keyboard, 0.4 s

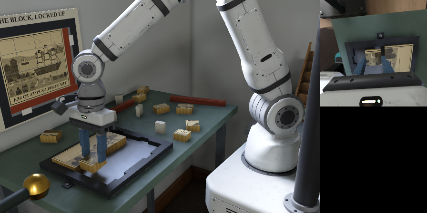R -182 396 688, -5 100 -7, -83 0 56, 45. Base. Camera 461, -1 37 93, 100 4 0

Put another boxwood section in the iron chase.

> f5 w1 k3 j1 x9
